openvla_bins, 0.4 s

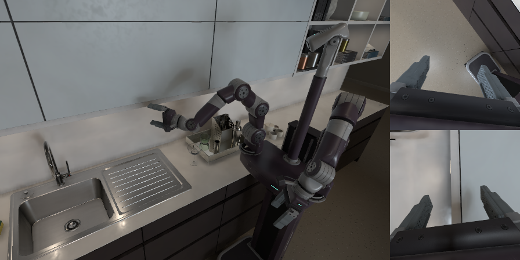R -216 -78 1110, -93 -25 27, 1 -75 -66, 94. L 302 307 810, -46 77 45, 23 -38 89, 94. Camera 1042, 5 -86 -51

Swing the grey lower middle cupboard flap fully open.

120 95 133 141 153 204 255 128 128 128 128 128 128 255
